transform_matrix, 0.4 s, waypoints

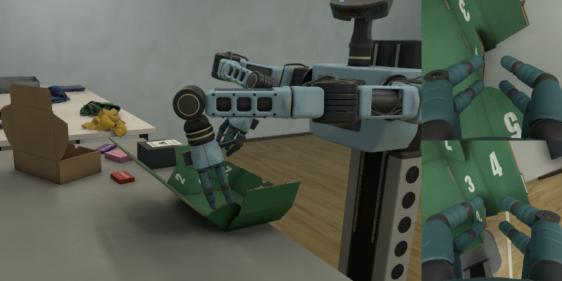R 419 -140 909, 35 -34 -88, -31 -92 23, 19, tips 19 -18 131, 19 18 131, -19 17 131, -19 -18 131. L 571 164 884, -28 13 -95, 34 94 2, 20, tips 19 18 131, 19 -18 131, -19 -18 131, -19 18 131. Base. Camera 914 884 1210, -39 -89 -24, -92 40 2
right matrix: 0.887 -0.307 0.346 0.419 -0.189 -0.923 -0.335 -0.140 0.422 0.232 -0.876 0.909; gripper: 0.019; thumb: 0.019 -0.018 0.131; index: 0.019 0.018 0.131; middle: -0.019 0.017 0.131; ring: -0.019 -0.018 0.131
left matrix: -0.896 0.343 -0.281 0.571 0.320 0.939 0.127 0.164 0.307 0.024 -0.951 0.884; gripper: 0.020; thumb: 0.019 0.018 0.131; index: 0.019 -0.018 0.131; middle: -0.019 -0.018 0.131; ring: -0.019 0.018 0.131
base: 0.000 0.000 0.000

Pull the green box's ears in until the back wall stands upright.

right matrix: 0.882 -0.330 0.337 0.436 -0.211 -0.915 -0.343 -0.137 0.421 0.232 -0.877 0.870; gripper: 0.020; index: 0.019 0.018 0.130; middle: -0.019 0.018 0.131
left matrix: -0.908 0.334 -0.253 0.551 0.306 0.941 0.143 0.156 0.286 0.053 -0.957 0.848; thumb: 0.018 0.018 0.131; middle: -0.019 -0.017 0.130
